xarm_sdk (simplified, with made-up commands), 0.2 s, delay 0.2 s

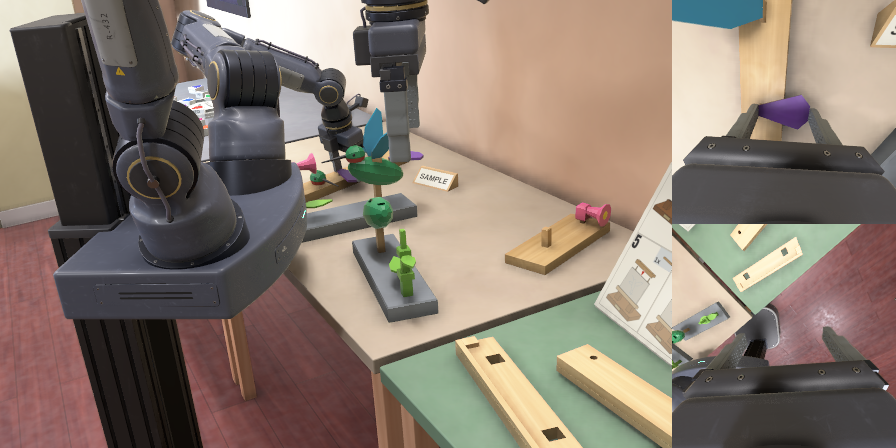R 405 -330 401, 0 0 -100, 0 -100 0, 110. L 163 580 40, 6 22 -97, 77 -63 -9, 72. Base. Camera 490 -1111 633, -20 90 -39, 98 17 -10
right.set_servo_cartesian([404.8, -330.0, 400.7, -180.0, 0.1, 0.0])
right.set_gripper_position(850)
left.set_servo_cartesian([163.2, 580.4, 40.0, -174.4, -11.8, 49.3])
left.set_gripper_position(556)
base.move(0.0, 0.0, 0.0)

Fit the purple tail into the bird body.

right.set_servo_cartesian([404.9, -329.9, 400.7, -179.9, 0.0, 0.0])
left.set_servo_cartesian([162.5, 580.7, 54.2, -177.5, -11.8, 50.0])
left.set_gripper_position(480)
base.move(-0.1, -0.1, 0.0)
